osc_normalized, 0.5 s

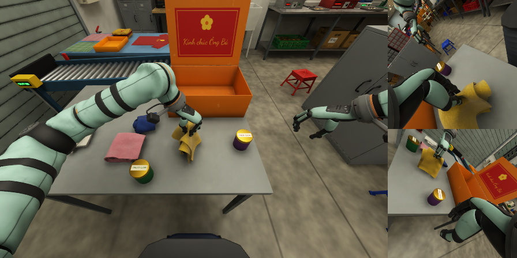R 461 -344 160, 0 -1 -100, 71 71 -1, 30, tips 13 18 104, 18 61 105, 4 61 105. L 486 13 124, 0 11 -99, 0 99 11, 3, tips 11 -26 104, 19 -41 105, 4 -41 106. Base. Head 0 36. Camera 212 -1 475, 64 0 -77, 0 -100 0

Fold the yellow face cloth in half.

[0.000, 0.000, 0.000, 0.000, 0.000, 0.000, 0.25, 0.000, 0.000, 0.000, 0.000, 0.000, 0.000, 0.000, 0.000, 0.000, -0.032, 0.110, 0.109, 0.237, 0.000, 0.001, 1.00, 0.000, 0.000, 0.000, 0.000, 0.000, 0.000, 0.000, 0.000, 0.000, 0.000, 0.000, 0.000, 0.000, 0.000]
